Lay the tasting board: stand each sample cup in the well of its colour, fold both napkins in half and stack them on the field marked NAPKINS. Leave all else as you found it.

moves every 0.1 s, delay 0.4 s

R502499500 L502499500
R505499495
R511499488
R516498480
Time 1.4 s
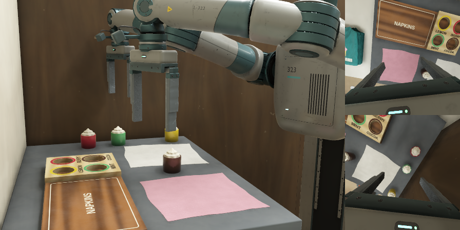C511 R454546584500600500438500579128e509491521 L490549464500600500438500578128e572493440

R520498476
R519498477
R516499481
R511499488
R507499493
hold
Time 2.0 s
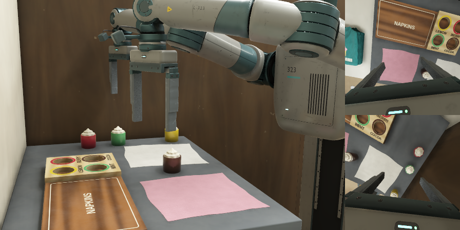C511 R457546580500600500438500579128e513492517 L490549464500600500438500578128e571493440

hold
hold
hold
hold
R502498500
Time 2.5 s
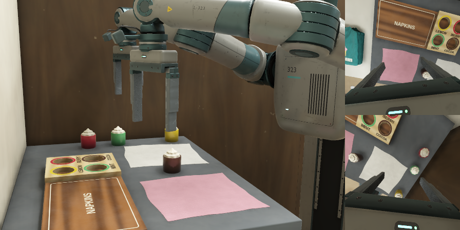C511 R462546575500600500438500579128e518493513 L490549464500600500438500578128e571493440

hold
hold
R502498500
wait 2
B500501499
B501505494
B502514484
B504524471
B506534460
B508542450
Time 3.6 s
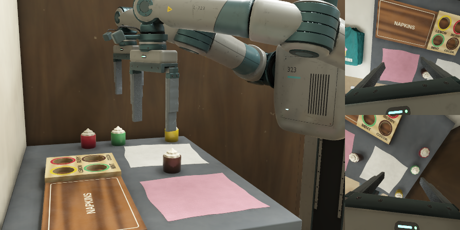C511 R462546575500600500438500579128e518492513 L490549464500600500438500579128e571493440

B510550441
B512556433
B513561427
B514565422
B515568418
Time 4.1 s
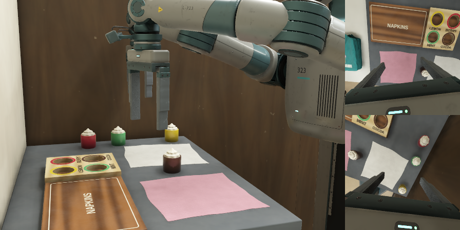C511 R473546582500600500449500586128e520492514 L486549469500600500449500586128e565493435

B516569416
B516569417
B515568419
B514565422
B513560427
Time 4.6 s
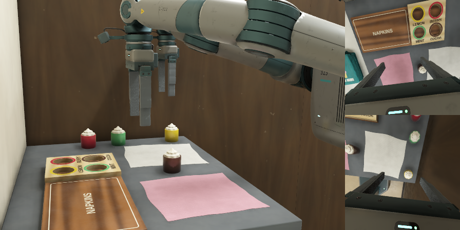C511 R501546595500600500477500597128e526492515 L480549482500600500477500597128e543493427

B511554434
B509548442
B508541452
B506532462
B504522473
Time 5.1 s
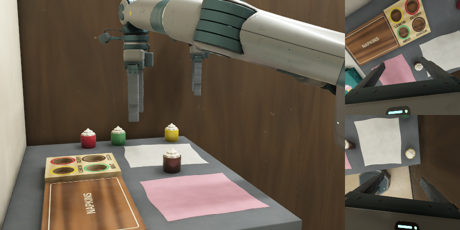C511 R528546598500600500504500600128e530492515 L477549495500600500504500600128e523493425

B502513484
hold
hold
hold
hold
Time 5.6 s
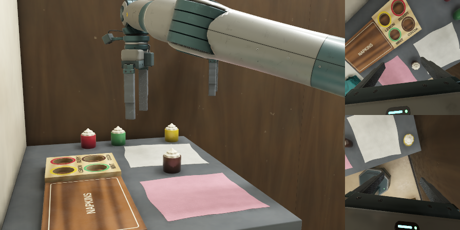C511 R540545597500600500516500599128e532492514 L477549501500600500516500599128e515493426

hold
hold
Re504487498
Re509473496
Re514459495
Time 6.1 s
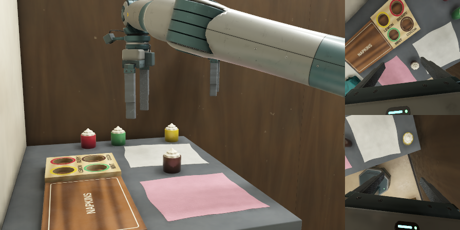C511 R541546597500600500517500599128e533492514 L477549502500600500517500599128e514493426

Re517455496
Re519454497
Re521455500
Re523456502
Re524456505
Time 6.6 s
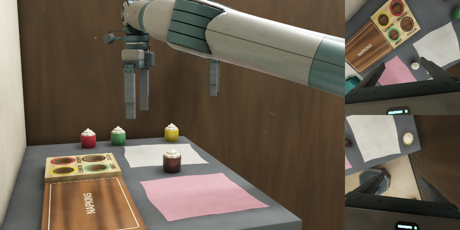C511 R540546597500600500517500599128e535486513 L477549502500600500517500599128e514493426

Re525458508
Re527459510
Re528461513
Re529462515
Re529464517
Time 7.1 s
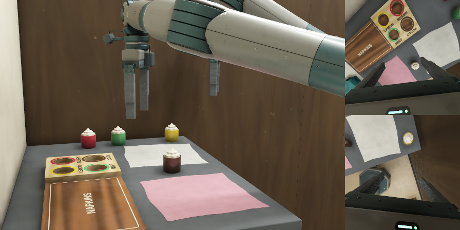C511 R540546597500600500517500599128e543467513 L477549502500600500517500599128e514493426

R496498496e524472513
R486498489e512487503
R472499481e499502490
R459499472e489513480
R450499466e485518476
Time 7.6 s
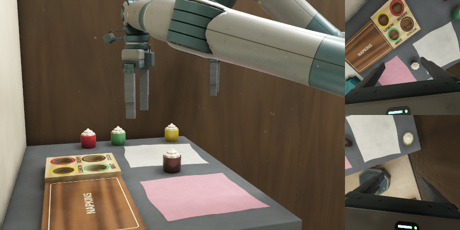C511 R540546597500600500517500599128e555450518 L477549502500600500517500599128e514493426

R446499463e485519475
R445499463e491512484
R445500463e497504494
R446499464e500500500
R451498468e497503501
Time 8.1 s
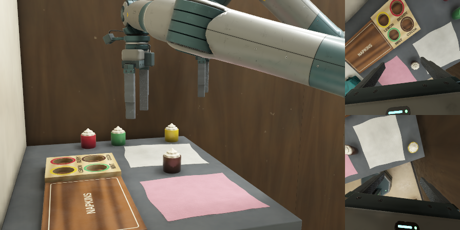C511 R527546589500600500517500599128e556449514 L477549502500600500517500599128e514493426

R459498473e495506501
R469499479e495506502
R479499485
hold
hold
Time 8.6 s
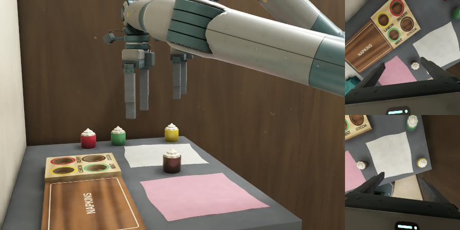C511 R506546575501600500517500599128e555451510 L477549502500600500517500599128e514493426

hold
hold
hold
hold
hold
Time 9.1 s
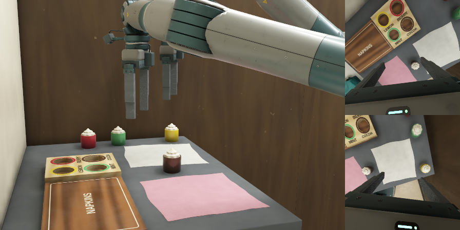C511 R499546570500600500517500599128e554452510 L477549502500600500517500599128e514493426

R501499500
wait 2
R495501492501501496500 L509502490500505500493
R488503484501502492500 L518505480500510500481
R478505473502504487500 L529509467500516500500
R471507466502505483500e466553492 L535512458500521500488
R467508461503506481500e460566495 L540513454500524499500
R468508460503506480500e461569506 L543514452500525499488
R471508462502505482500 L544514452500525499500
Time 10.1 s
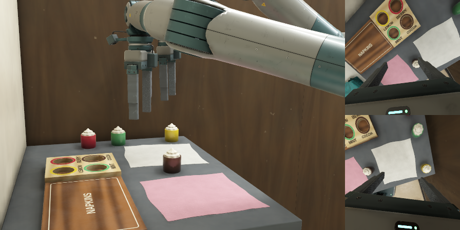C511 R497546568505600500518499598128e552455509 L480550499500600500523500597109e514493423

R475507467502505484500 L545514452500525499488
R481505475501504488500 L545513452499525499500e502510449
R487503483501503491500 L545514452499525499488e504510451
R494502490 L545514452499525499500e506509451
L545514452499526499489e507512452
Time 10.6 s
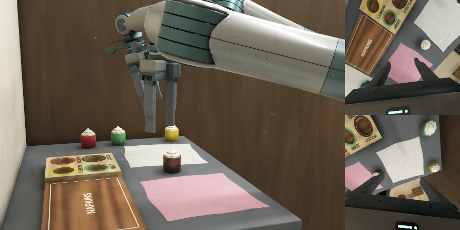C511 R484549553530595503524489596128e539476507 L496555481499600500552500585073e511496400

L544514452499526499500
L543514453499525499491
L540513456499523498500
L536511461499520498496
L529509469499516499500
